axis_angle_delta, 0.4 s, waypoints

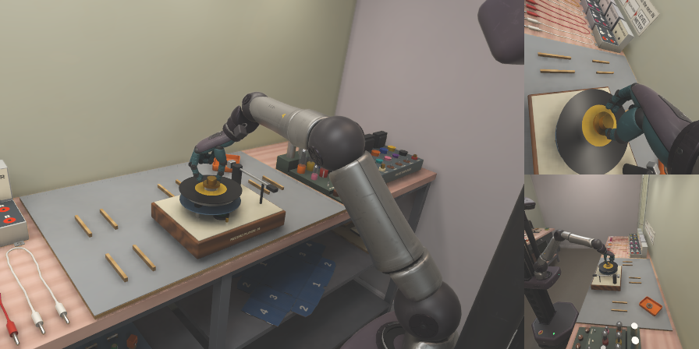R 679 69 175, 0 0 -100, 71 71 0, 33, tips 4 19 124, 24 68 125, 6 67 125, -10 40 66, -21 39 60. Base. Camera -117 644 637, 65 -64 -41, -66 -74 11

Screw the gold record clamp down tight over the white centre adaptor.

position: -0.6 -1.0 0.1; rotation: 0.04 0.00 1.00 6.4; gripper: 3.0; thumb: 1.2 0.7 0.1; index: 0.0 0.0 0.0; middle: 0.0 0.0 0.0; ring: 0.0 0.0 0.0; little: 0.0 0.0 0.0
base: 0.0 0.1 0.2
